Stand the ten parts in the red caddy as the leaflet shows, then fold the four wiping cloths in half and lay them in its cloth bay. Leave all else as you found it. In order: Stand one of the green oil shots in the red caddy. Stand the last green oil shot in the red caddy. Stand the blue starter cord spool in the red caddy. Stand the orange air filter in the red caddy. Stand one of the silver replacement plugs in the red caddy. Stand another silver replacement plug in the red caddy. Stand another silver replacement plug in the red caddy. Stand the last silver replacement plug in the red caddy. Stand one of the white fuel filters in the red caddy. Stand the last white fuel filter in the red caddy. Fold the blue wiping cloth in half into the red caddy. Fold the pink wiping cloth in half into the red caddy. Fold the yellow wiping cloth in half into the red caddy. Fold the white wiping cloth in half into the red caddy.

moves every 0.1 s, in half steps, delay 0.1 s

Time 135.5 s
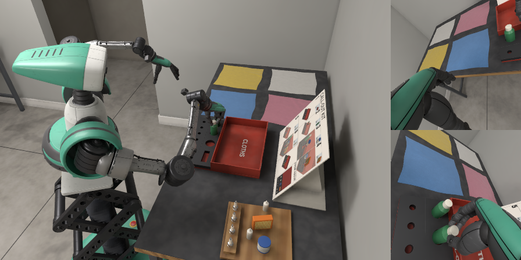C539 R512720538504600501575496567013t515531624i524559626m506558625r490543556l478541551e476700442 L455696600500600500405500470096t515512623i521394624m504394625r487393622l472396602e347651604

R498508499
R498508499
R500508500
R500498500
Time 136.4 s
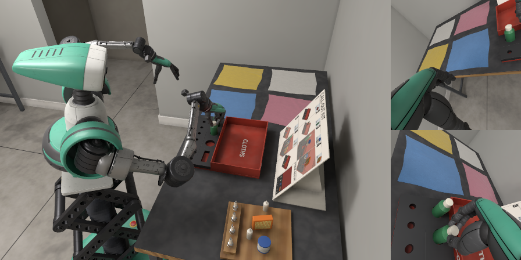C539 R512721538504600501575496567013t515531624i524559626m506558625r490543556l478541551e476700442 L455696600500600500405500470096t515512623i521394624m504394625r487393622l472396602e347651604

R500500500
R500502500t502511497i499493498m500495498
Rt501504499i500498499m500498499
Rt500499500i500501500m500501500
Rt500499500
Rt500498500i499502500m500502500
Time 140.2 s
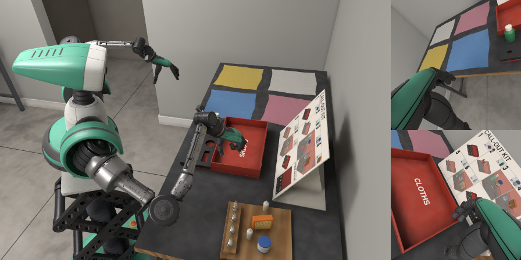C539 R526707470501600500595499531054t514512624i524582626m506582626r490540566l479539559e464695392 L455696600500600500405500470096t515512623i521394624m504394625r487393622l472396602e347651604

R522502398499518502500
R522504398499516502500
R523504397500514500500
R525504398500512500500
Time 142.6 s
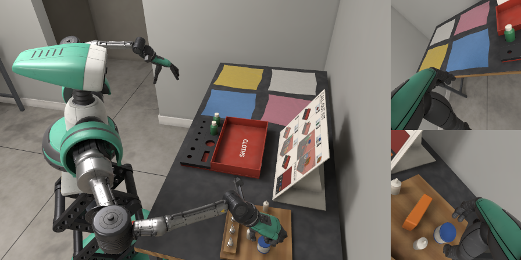C539 R545726391499600500600501498054t514512624i524582626m506582626r490540566l479539559e440672367 L455696600500600500405500470096t515512623i521394624m504394625r487393622l472396602e347651604

R502520501
R500522500
R500522500
R501518498
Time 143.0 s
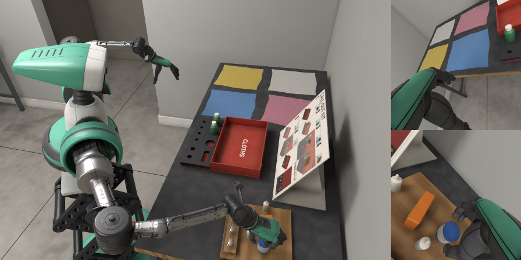C539 R545730391500600500600500498054t514512624i524582626m506582626r490540566l479539559e440673367 L455696600500600500405500470096t515512623i521394624m504394625r487393622l472396602e347651604

R500510500
R500504500
hold
hold
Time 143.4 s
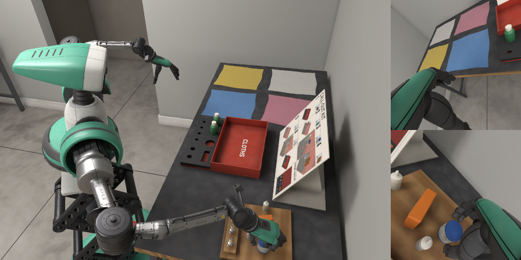C539 R546732391500600500600500498054t514512624i524582626m506582626r490540566l479539559e440674367 L455696600500600500405500470096t515512623i521394624m504394625r487393622l472396602e347651604

Rt501505500i500497500m500497500
Rt501507500i500495500m500494500
hold
Rt500505500i500494500m500494500
Rt500504500i500493500m500494500
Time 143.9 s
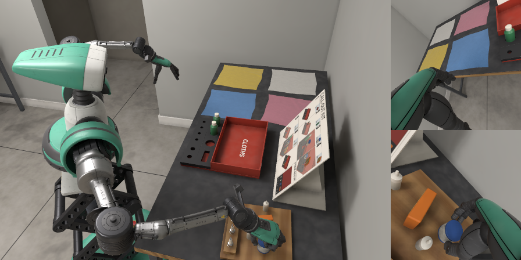C539 R546732391500600500600500498042t515519625i524576626m506576626r490540566l479539559e440674367 L455696600500600500405500470096t515512623i521394624m504394625r487393622l472396602e347651604

Rt500504500i500493500m500494500
Rt500499500i500497500m500494500
Rt500502499i500497499m500498499
Rt500508499i499495499m500498499r500500499l500500499
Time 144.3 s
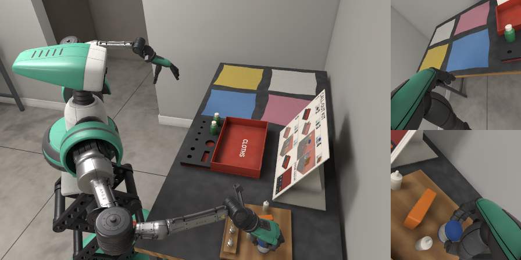C539 R546732391500600500600500498038t515518625i524572626m506571626r490540566l479539559e440674367 L455696600500600500405500470096t515512623i521394624m504394625r487393622l472396602e347651604

Rt501514497i499494498m500497498r500500497l500500497
Rt501514498m500496499l501500497
Ri499493499m500495499r500500497
Ri499492499r500500497l501501497
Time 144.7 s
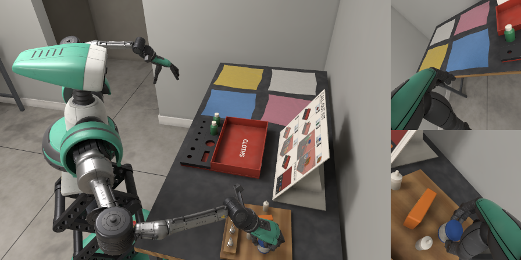C539 R546732391500600500600500498036t515521624i524572625m506572625r490540563l479539557e440674367 L455696600500600500405500470096t515512623i521394624m504394625r487393622l472396602e347651604

Rm500494498
Rr500500497
Rr500501497l500500498
hold
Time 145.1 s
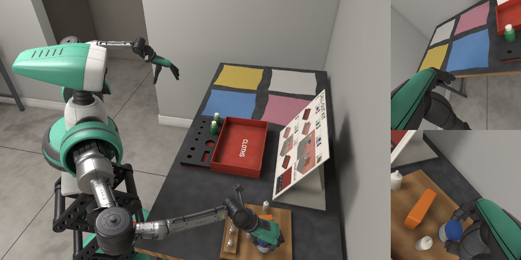C539 R546732391500600500600500498036t515520624i524571626m506571625r490540559l479540554e440674367 L455696600500600500405500470096t515512623i521394624m504394625r487393622l472396602e347651604

R500498500
R500492500r500501498l500501498
R500482500
R500464500
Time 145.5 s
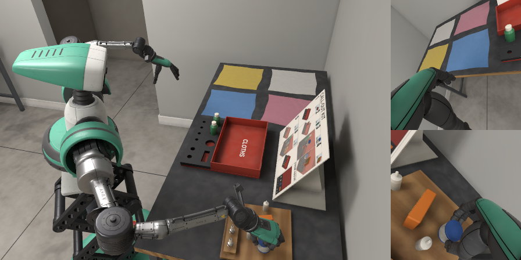C539 R546730391500600500600500498036t515520625i524571626m506571625r490541557l479541551e440673367 L455696600500600500405500470096t515512623i521394624m504394625r487393622l472396602e347651604

R499446502m500495499r499501499l500501499
R499426502
R496418509
R487438540502494501500
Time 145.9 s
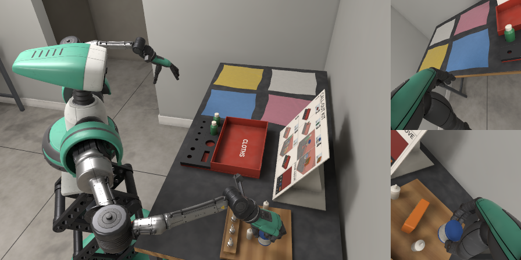C539 R545715393501600500600499498036t515520624i524571626m506571626r490542556l478542551e440670367 L455696600500600500405500470096t515512623i521394624m504394625r487393622l472396602e347651604

R477468572502488501500
R471488590500484500500
R470496596500484500500
R470500596500484500500
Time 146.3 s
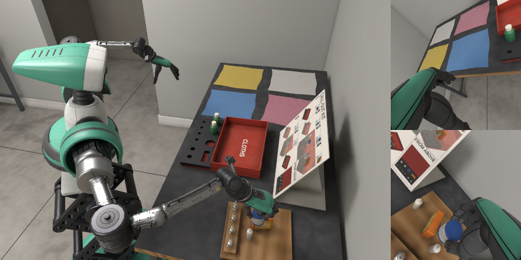C539 R540712409500600500600500508036t515520625i524571626m506571626r490542556l478542551e440671367 L455696600500600500405500470096t515512623i521394624m504394625r487393622l472396602e347651604

R470500596499484502500e521532512
R470498596500484503500e526538518
R470498596502484501500e528546522
R468500595500484500500
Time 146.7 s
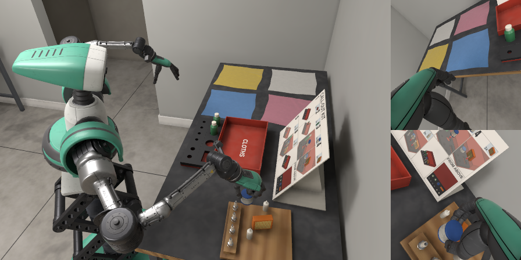C539 R533712429500600500598500519036t515520625i524571626m506571626r490542556l478542551e445679370 L455696600500600500405500470096t515512623i521394624m504394625r487393622l472396602e347651604

R470500596500484500500
R471498597502484501500
R471500597502484501500
R470500596500482500500
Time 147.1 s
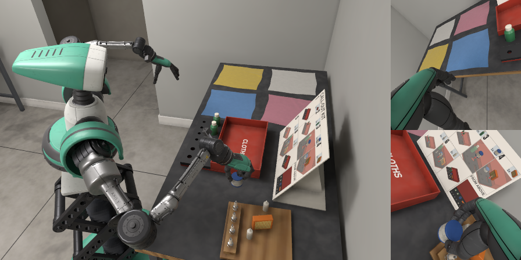C539 R527712450500600500595500531036t515520625i524571626m506571626r490542556l478542551e453690378 L455696600500600500405500470096t515512623i521394624m504394625r487393622l472396602e347651604

R470500596500482500500
R471500597500482500500
R472502595500482500500
R472502595500480500500
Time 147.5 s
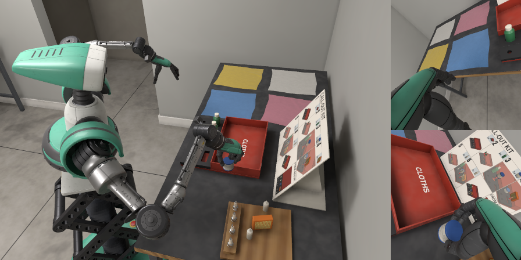C539 R521712470500600500590500543036t515520624i524571626m506571626r490542556l478542551e462697390 L455696600500600500405500470096t515512623i521394624m504394625r487393622l472396602e347651604

R471500597502480501500
R471500597503482500500
R471500597501482498500
R472500595500482500500
